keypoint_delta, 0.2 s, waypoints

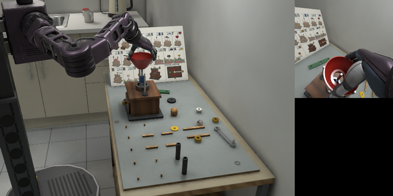R -26 399 1130, -13 94 31, 93 2 36, 81, tips 13 -14 102, 18 92 103, 4 90 105, -10 86 102, -23 84 88. Base. Camera 656, 0 46 89, 100 0 0

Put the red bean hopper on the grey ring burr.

R500533500504501501496501498t498510502i498487504m501493501r500496501l500500500 B500500500
